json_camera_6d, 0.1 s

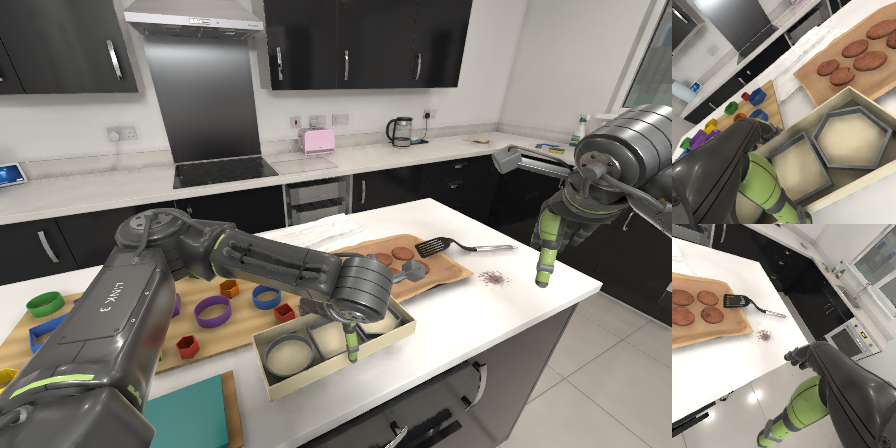R 327 56 451, 0 89 46, 52 -39 76, 96, tips 15 -12 123, 21 106 124, 4 106 125, -13 107 122, -28 104 102. L -2 195 525, 1 86 51, 47 45 -76, 96, tips 15 17 120, 21 -108 123, 4 -106 125, -12 -107 122, -28 -99 105. Base. Camera 1442, 0 -89 -46
{"right": {"position": [0.327, 0.056, 0.451], "rotation": [-0.855, -0.236, 0.461, 0.518, -0.390, 0.761], "gripper": 0.096, "thumb": [0.015, -0.012, 0.123], "index": [0.021, 0.106, 0.124], "middle": [0.004, 0.106, 0.125], "ring": [-0.013, 0.107, 0.122], "little": [-0.028, 0.104, 0.102]}, "left": {"position": [-0.002, 0.195, 0.525], "rotation": [0.884, -0.245, 0.398, 0.467, 0.451, -0.760], "gripper": 0.096, "thumb": [0.015, 0.017, 0.120], "index": [0.021, -0.108, 0.123], "middle": [0.004, -0.106, 0.125], "ring": [-0.012, -0.107, 0.122], "little": [-0.028, -0.099, 0.105]}, "base": [0.000, 0.000, 0.000]}

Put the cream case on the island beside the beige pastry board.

{"right": {"position": [0.328, 0.056, 0.451], "rotation": [-0.855, -0.236, 0.461, 0.518, -0.389, 0.762], "gripper": 0.096, "thumb": [0.015, -0.012, 0.123], "index": [0.021, 0.106, 0.124], "middle": [0.004, 0.106, 0.125], "ring": [-0.013, 0.107, 0.122], "little": [-0.028, 0.104, 0.102]}, "left": {"position": [-0.002, 0.194, 0.525], "rotation": [0.884, -0.244, 0.399, 0.468, 0.452, -0.760], "gripper": 0.094, "thumb": [0.014, 0.001, 0.123], "index": [0.021, -0.091, 0.128], "middle": [0.004, -0.097, 0.126], "ring": [-0.012, -0.101, 0.123], "little": [-0.028, -0.099, 0.106]}, "base": [-0.037, 0.022, 0.003]}
